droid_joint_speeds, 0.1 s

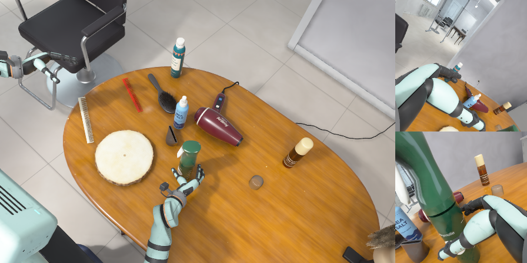R joints 27 12 -18 106 6 -55 115, 606 -85 98, 60 71 -38, 76 -65 0, 80, tips 13 -7 104, 18 85 106, 3 86 105. L joints 11 65 30 120 105 -58 100, 492 333 354, 38 -92 -14, -90 -39 17, 81, tips 13 10 103, 18 -89 104, 3 -89 105. Torso joints 193. Camera 183 -278 1157, 46 21 -86, 64 -76 15

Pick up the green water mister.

[0.14, 0.03, -0.11, -0.17, -0.11, 0.04, 0.18, 0.01, 0.000, 0.000, 0.000, 0.000, 0.000, 0.000, 0.000, 0.000, 0.000, 0.00, 0.02, 0.02, 0.00, 0.02, -0.01, 0.01, 0.00, 0.000, 0.000, 0.000, 0.000, 0.000, 0.000, 0.000, 0.000, 0.000, -0.006]
